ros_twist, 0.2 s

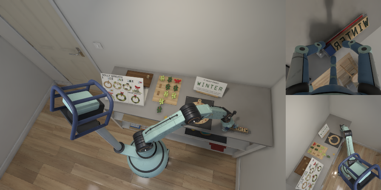R 312 -604 887, 0 -38 -92, -90 -40 17, 51, tips 0 -33 147, 31 17 147, -29 16 147. Base. Camera -192 -245 2266, 42 27 -87, 26 -95 -17

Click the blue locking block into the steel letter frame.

twist: {linear: {x: -0.004, y: 0.003, z: 0.049}, angular: {x: 0.06, y: 0.02, z: 0.00}}
gripper: {position: 0.042}
thumb: {thumb_x: 0.000, thumb_y: 0.005, thumb_z: 0.000}
index: {index_x: 0.000, index_y: 0.000, index_z: 0.000}
middle: {middle_x: 0.008, middle_y: 0.003, middle_z: 0.000}
cmd_vel: {linear: {x: 0.000, y: 0.000}, angular: {z: 0.00}}
